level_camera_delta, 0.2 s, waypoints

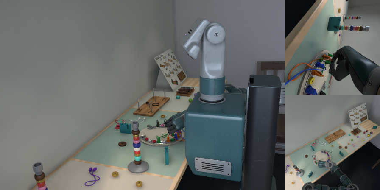R 101 642 1313, -56 66 50, -66 1 -75, 0, tips 17 38 107, 20 51 108, 7 44 67, -10 42 60, -21 41 55. Base. Camera 699, -2 32 95, 100 6 0

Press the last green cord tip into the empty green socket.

R502500498500500500500t501505498i501496497m500500499r500500500l500500499 B500500500
